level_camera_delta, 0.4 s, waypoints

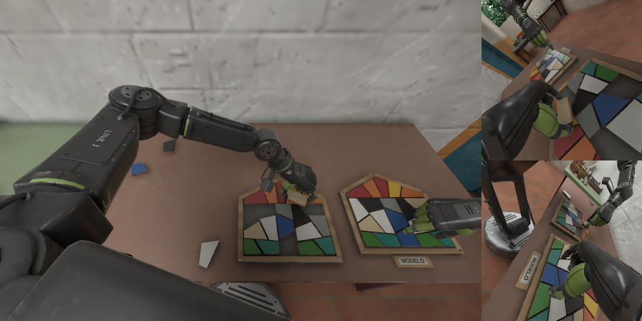R 477 525 167, 0 100 0, -99 0 13, 44, tips 15 6 125, 15 87 125, 6 44 74, -10 40 66, -21 39 59. L 172 546 283, 7 100 -4, -97 7 24, 36, tips 15 -12 124, 15 -81 125, 6 -45 63, -10 -42 56, -22 -42 51. Base. Camera 605, 0 79 62, 100 0 0

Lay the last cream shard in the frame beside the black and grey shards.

R500499500t500501499i500500500m500500500r500500500l501500499 L553504481500461497485t501485498i501515498m500500500r500501501l500500500 B500500500
